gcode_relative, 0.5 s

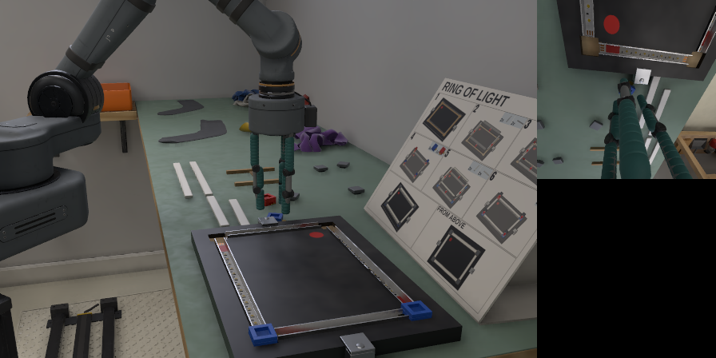R 391 -301 45, 1 0 -100, -100 -8 -1, 44. Base. Camera -425 -749 381, 83 47 -30, 50 -87 0

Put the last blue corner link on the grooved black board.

G91 G1 X-1.4 Y0.2 Z-18.8 A0.0 B0.0 C0.5 S43.8
